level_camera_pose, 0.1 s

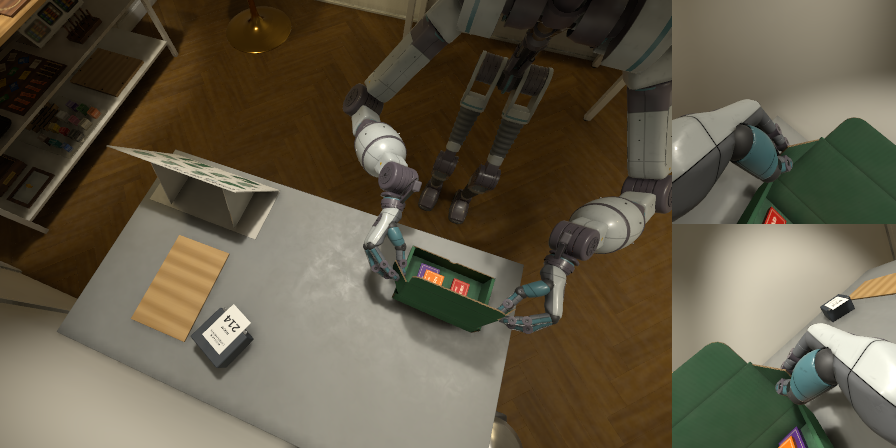R 119 877 218, 40 36 -84, -90 -2 -43, 0, tips 21 49 153, 28 66 155, 6 66 154. L 378 880 107, -89 37 -27, -28 1 96, 0, tips 22 -47 152, 30 -65 155, 6 -65 153. Base. Camera 1893, -4 93 38, 100 5 0
R530719304540536416410498457000t500500500i500500500m500500500 L594720277411537473472501596000t500500500i500500500m500500500 B500500500

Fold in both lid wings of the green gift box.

R535720304525536410404498473001t503522491i501482493m500495498 L590720280417537459456501590000t502479492i499516493m500505497
